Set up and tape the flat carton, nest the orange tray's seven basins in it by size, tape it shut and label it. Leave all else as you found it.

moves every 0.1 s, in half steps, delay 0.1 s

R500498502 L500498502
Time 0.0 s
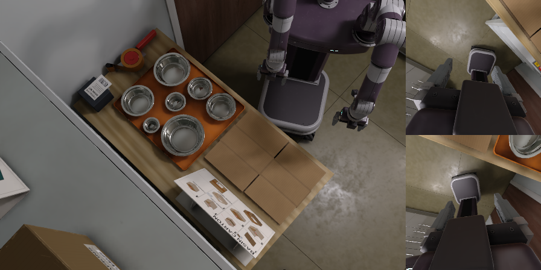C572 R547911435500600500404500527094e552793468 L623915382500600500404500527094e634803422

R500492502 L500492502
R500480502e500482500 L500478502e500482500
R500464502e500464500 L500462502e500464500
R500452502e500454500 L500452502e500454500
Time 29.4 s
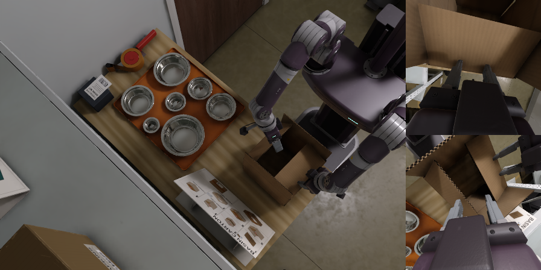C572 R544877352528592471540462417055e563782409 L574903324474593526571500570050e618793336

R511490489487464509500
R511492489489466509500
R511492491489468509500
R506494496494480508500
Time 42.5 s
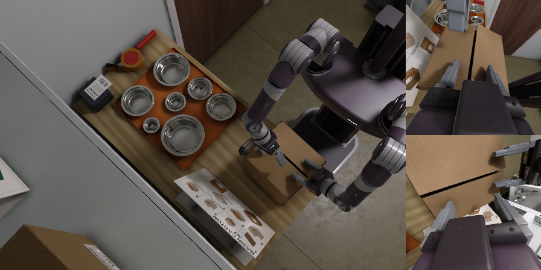C572 R541885340537585462559447438094e555791401 L569892335441551562572500569065e622802325

R458454472 L552448501491502489500
R455480479 L556454459492502492500
R457494484 L560458435494502492500
R459496486 L564460440494502492500
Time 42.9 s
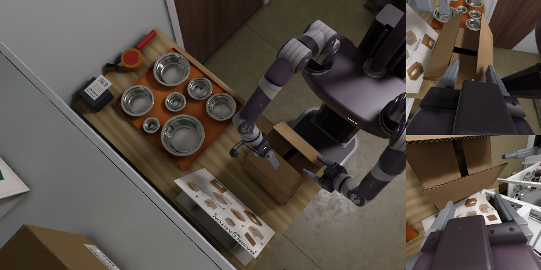C572 R532879336537585462559447439094e551793399 L580883330444558559572500569064e632792328

R461498490 L570470460492502492500
R462500494 L577482486489502489500
R462500494 L581500515485502485500
R460502494 L582516537483502483500
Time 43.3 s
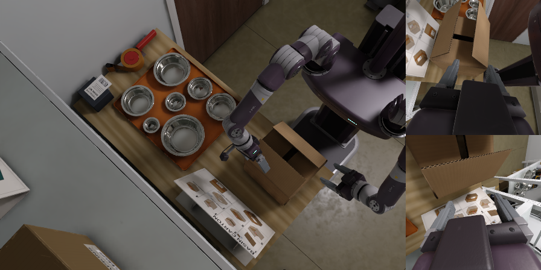C572 R524879333537585462559447439094e546798397 L595879325449567554573500569064e641785332

R462512498 L571532558483500481500
R464522500 L558542569485500481500
R466526502e484516495 L552546577485502483500e511492551
R470524504 L546544573485502483500
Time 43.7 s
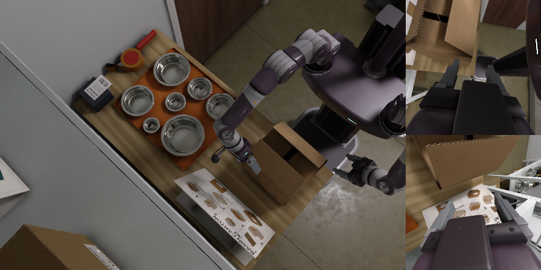C572 R516883333537585462559447439094e541803395 L608888338457578545573500569064e645782341

R482514505 L531526548
R494504502 L515508519
hold
R504500498500502500500
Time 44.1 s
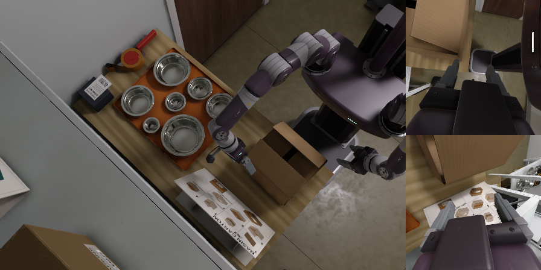C572 R513885333537585462559447439094e538805395 L611891344461582542573499569064e646781345

hold
hold
L500498504498500500500
R504496504
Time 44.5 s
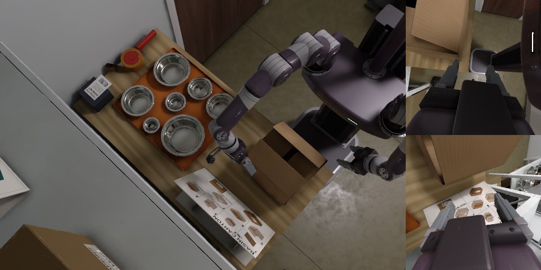C572 R513885333537585462558447438094e539805395 L611891344461582542573499569064e646781345

hold
L502500500
hold
hold
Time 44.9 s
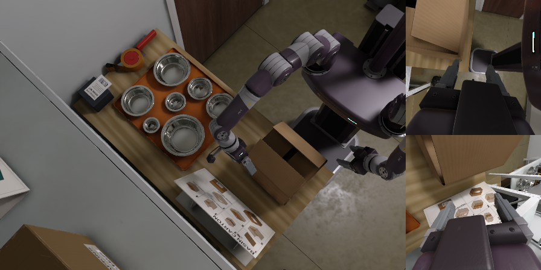C572 R513884333537585462558447438094e539804395 L611891343461582542573500568064e646781345

R491532510496498498460 L479520517500498500460
R481566519494494496460 L458542534500494500460
R479586521494494496460 L448554539500494500460
R485584515494496496460 L450556537500494502476
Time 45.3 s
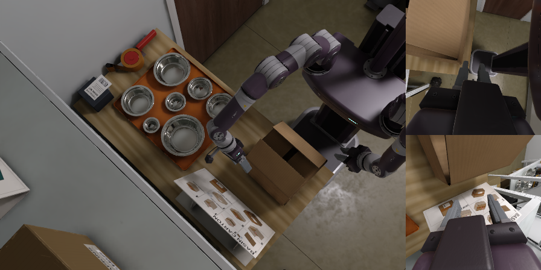C572 R510896336540583461559444442054e534813394 L604898348460582541571499570013e639786343

R510580501496498498460 L456560534
R535572488498500500464 L462560526
R546542501500500502500 L466538502498498500500
R543514524 L469514476
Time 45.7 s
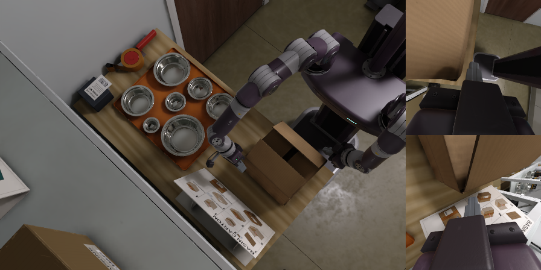C572 R515910335542582460559442443000e533820392 L595910353460582541570499571000e630795341

R521496551 L481500449
R506496570 L490498431
R502496578 L490500421
R508498579 L484500421
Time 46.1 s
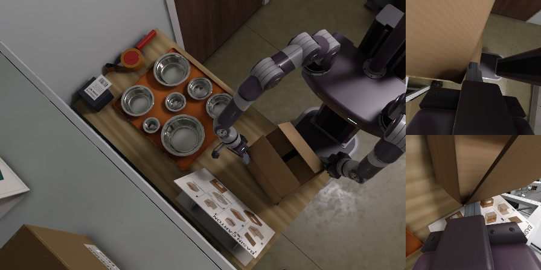C572 R517910348541582460559443443000e533813398 L592910340459582541570499571000e628797333

R518498577 L476500423
R526498576 L468500428
R534498572 L460500434
R540496570 L451500437
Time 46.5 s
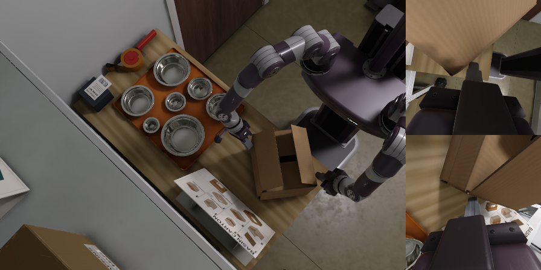C572 R522910363540582460559443443000e534807407 L585910324460582541570499571000e626801326

R549496563500500498500 L445500445
R555498559 L441498451
R563498552 L436498458
R568498544500498500500 L432498462
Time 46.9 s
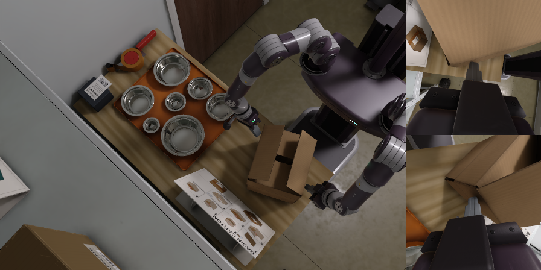C572 R532910375541582460559443443000e537802413 L573910313460582541570499571000e620806321

R574498534 L426500470
R573498526 L429498478
R549496515 L453498489
R516496509 L486492497
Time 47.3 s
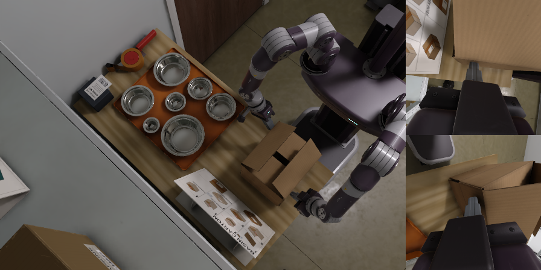C572 R545910381540582460559443443000e543798415 L560910308460582540570499571000e613812320

R481492521502500502500 L516470493502496504500
R458486536502504508500 L533442486504490506500
R445488543503506516500 L530416500506484508500
R443492545505508520500 L521398521507480510500
